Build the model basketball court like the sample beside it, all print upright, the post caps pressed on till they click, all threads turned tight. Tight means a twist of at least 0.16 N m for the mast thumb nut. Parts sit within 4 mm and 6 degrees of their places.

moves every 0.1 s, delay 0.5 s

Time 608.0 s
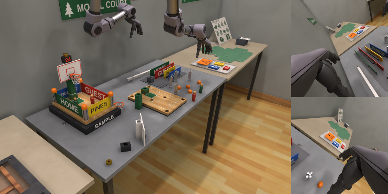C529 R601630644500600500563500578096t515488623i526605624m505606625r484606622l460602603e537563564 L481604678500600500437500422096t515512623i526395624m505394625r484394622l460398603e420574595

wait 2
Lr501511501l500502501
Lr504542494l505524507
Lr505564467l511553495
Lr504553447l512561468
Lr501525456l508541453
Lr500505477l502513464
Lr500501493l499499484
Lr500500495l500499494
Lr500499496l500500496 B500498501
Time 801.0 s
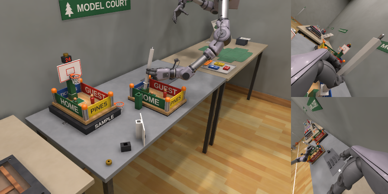C529 R577586764533548419410543489096t515488623i526605624m505606625r484606622l460602603e664572808 L505639588420512559560510579012t515467624i522440625m505440625r488457556l472460551e613583581

L501509501
L500504500500500500500
hold
hold
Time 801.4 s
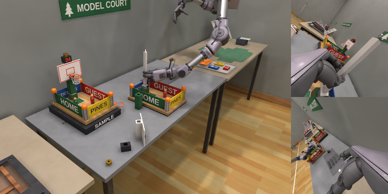C529 R577586764533548419410543489096t515488623i526605624m505606625r484606622l460602603e664572808 L500645587422521559561502579012t515467624i522440625m505440625r488457556l472460551e609582581

hold
L500500500t502487496i499507498m500506498
L500499499t500499500i500501500m500501500
Lt500501500i500499500m500499500
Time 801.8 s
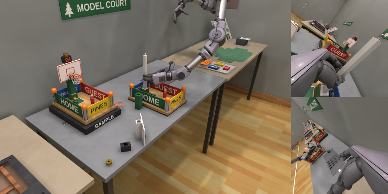C529 R578586764533548419410543489096t515488623i526605624m505606625r484606622l460602603e664572808 L500649587422522559561501579012t515467624i522440625m505440625r488457556l472460551e606585584

hold
Lt500500499i500499500m500499500
Li500499500m500499500
Lt500504500i501495500m500494500
L501500500t500508500i501492500m500492500r500502505l500502504
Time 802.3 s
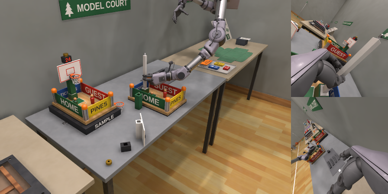C529 R577586764533548419410543489096t515488623i526605624m505606625r484606622l460602603e664572808 L500649587422522559561501579014t515468624i522439626m505440626r488457556l472460551e606584584

L505499496r500501505l501503505
L511498491t500504501r500501505l501502506
L522496483r500501506l500501505
L528492479t500499500
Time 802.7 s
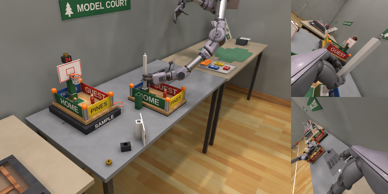C529 R577586764533548419410543489096t515488623i526605624m505606625r484606622l460602603e664572808 L500649587422522559561501579017t515470624i522438626m505438626r488457556l472460551e606584584

L519480485r500501504
L504468496l500500501
L496470503
L496481504
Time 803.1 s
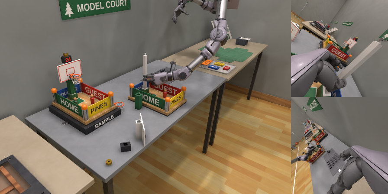C529 R577586764533548419410543489096t515488623i526605624m505606625r484606622l460602603e664572808 L503648585422522559561501580032t515477624i523430626m505430626r488459561l473462557e608583582

L498491503
hold
hold
hold
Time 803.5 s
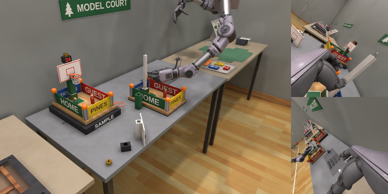C529 R577586764533548419410543489096t515488623i526605624m505606625r484606622l460602603e664572808 L509639580422522559561501579031t515476624i523430626m505430626r489460566l473462559e615576573

hold
B497501500
B492503500
B485506500
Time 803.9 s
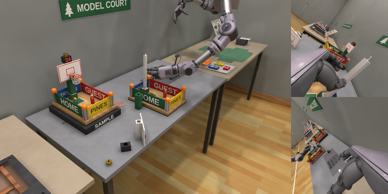C529 R577586764533548419410543489096t515488623i526605624m505606625r484606622l460602603e664572808 L508635581422522559561501579031t515476624i523430626m505430626r489460566l473462559e616573571

B478509500
B471511500
L501500499 B465513500
B459516500
B454518500
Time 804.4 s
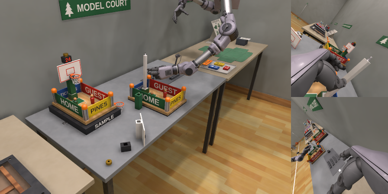C529 R578586763533548419410543489096t515488623i526605624m505606625r484606622l460602603e665572807 L509635580422522559561501579031t515476624i523430626m505430626r489460566l473462559e617573570

B448520500
B443522500
B440523500
B437525500
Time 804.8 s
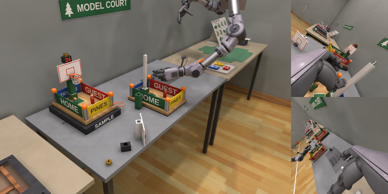C529 R588586756533548419410543489096t515488623i526605624m505606625r484606622l460602603e675572800 L519636573422522559561501579031t515476624i523430626m505430626r489460566l473462559e627573562

B435525500
B432526500
B432526500
B432526500
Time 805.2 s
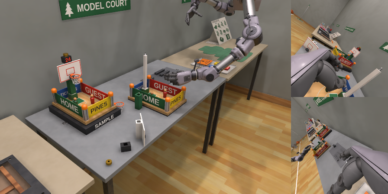C529 R606586741533548419410543489096t515488623i526605624m505606625r484606622l460602603e693572785 L536636558422522559561501579031t515476624i523430626m505430626r489460566l473462559e645573548

B431527500
B431527500
B434525500
B437524500
